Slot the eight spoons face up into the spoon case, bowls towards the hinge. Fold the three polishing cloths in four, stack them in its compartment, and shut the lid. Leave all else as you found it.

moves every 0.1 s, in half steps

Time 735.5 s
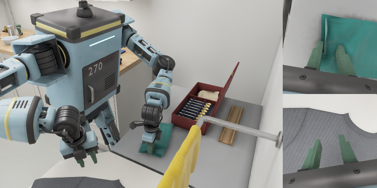C531 R451650382511598518596485523035e370579366 L508688433500600500534500594026e526613505

L495500489
L496500488500500500510
L496500488
L497500490500500500508
L496500491
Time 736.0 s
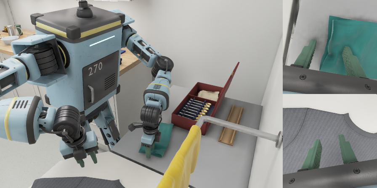C531 R451650382511598518596485523035e370579366 L507688430500600500534500594055e524613502

L496500493500500500503
L497500495
L500500496
hold
hold
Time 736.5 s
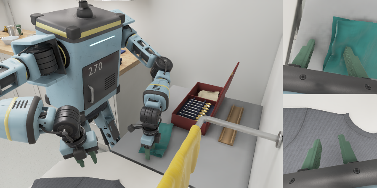C531 R451650382511598518596485523035e370579366 L507688429500600500534500594058e523613501

hold
L501498502
L500498504500500500497
L501496506
L504494509
L505494511
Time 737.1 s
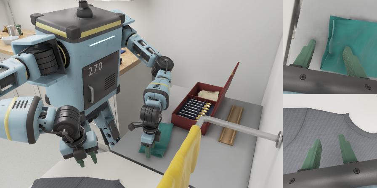C531 R451650382511598518596485523035e370579366 L508687431500600500534500594055e524613502

L504494512500500500497
L503496510
L504500509
L503506505502500499500
L502510504504500498500
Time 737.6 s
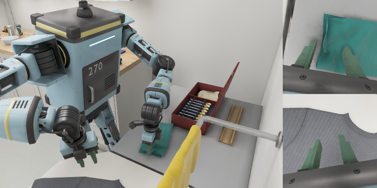C531 R451650382511598518596485523035e370579366 L508687433500600501534499594052e526613505

L499512503505500497500
L498512501
L500510500
L502506499
L500504500
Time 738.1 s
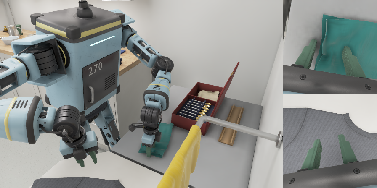C531 R451650382511598518596485523035e370579366 L508690433501600503534497594051e524614503

hold
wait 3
L501504502503500501497
L501504502503500501491
L503504505502500499500
L504504509502500499493
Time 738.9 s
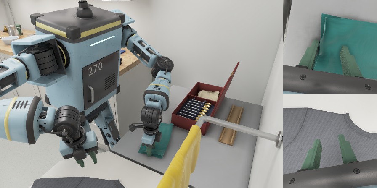C531 R451650382511598518596485523035e370579366 L508690433501600503534497594043e524614503

L504504509
L504504507502500499495
L504504509504500498500
L504504507504500498495
L504504509
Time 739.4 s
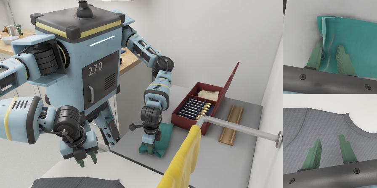C531 R451650382511598518596485523035e370579366 L509690434502600504534495594027e525614504

L504504509502500499494
L504504509
L504502507504500500496
L502502508
L501504506504500498494
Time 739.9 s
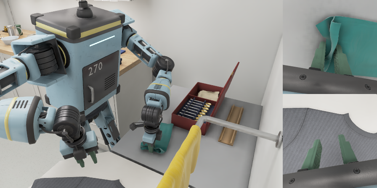C531 R451650382511598518596485523035e370579366 L509690436502600507534493594017e526614505

L504504507505500497500
L504502507505500497496
L504504509506498499500
L504502507504498500497e500492496
L504502507504500498500
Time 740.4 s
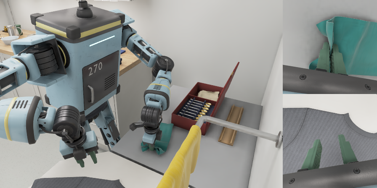C531 R451650382511598518596485523035e370579366 L510689438504599511534489594003e525613503

L501502506
hold
hold
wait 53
L501502502498500501500
L501498502496500502500
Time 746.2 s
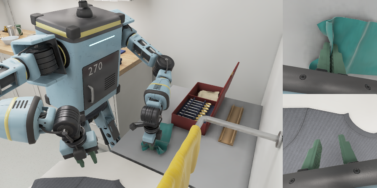C531 R451650382511598518596485523035e370578366 L510689438504599511534488593003e526612504

L501494502495500503500
L501492502493500504500
L501490502493500504500
L501488502492500502500
L501486502490500503500
